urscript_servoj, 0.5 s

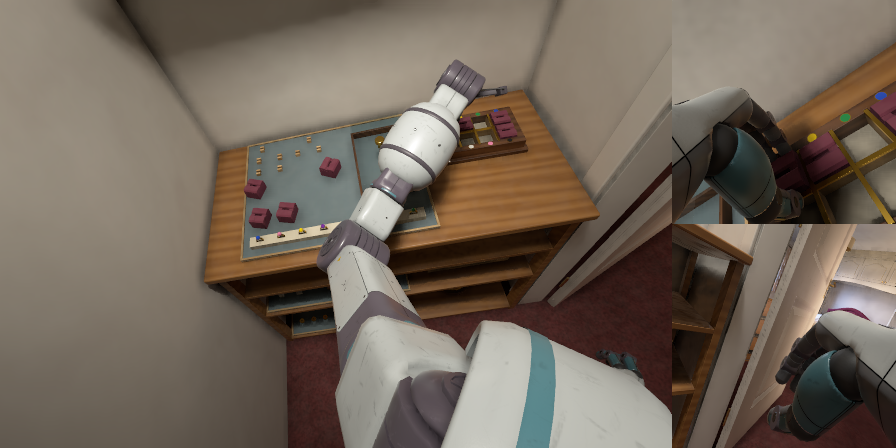R joints 1 28 -43 109 -72 -47 104, 428 -70 623, 56 13 -82, 83 -17 53, 30, tips 21 33 154, 30 83 155, 6 83 154. L joints 53 35 -16 82 14 -78 42, 834 488 862, 2 2 -100, -82 -57 -2, 45, tips 21 -24 153, 30 -89 155, 6 -90 155. Torso joints 494. Base. Camera 61 249 1604, 38 40 -83, 51 -84 -18
servoj([0.0150, 0.4801, -0.7563, 1.9039, -1.2528, -0.8152, 1.8092]) # right
rq_move(191) # right
set_thumb([0.021, 0.033, 0.154]) # right
set_index([0.030, 0.083, 0.155]) # right
set_middle([0.006, 0.083, 0.154]) # right
servoj([0.9265, 0.6131, -0.2780, 1.4390, 0.2403, -1.3599, 0.7344]) # left
rq_move(158) # left
set_thumb([0.021, -0.024, 0.153]) # left
set_index([0.030, -0.089, 0.155]) # left
set_middle([0.006, -0.090, 0.155]) # left
set_torso([0.494])
set_base([0.000, 0.000, 0.0000])

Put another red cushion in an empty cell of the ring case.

servoj([0.0159, 0.4798, -0.7561, 1.9045, -1.2515, -0.8153, 1.8076]) # right
servoj([0.9295, 0.6120, -0.2796, 1.4329, 0.2431, -1.3626, 0.7307]) # left
rq_move(129) # left
set_thumb([0.021, -0.016, 0.153]) # left
set_index([0.030, -0.099, 0.154]) # left
set_middle([0.006, -0.099, 0.154]) # left
set_base([0.000, 0.000, -0.0002])
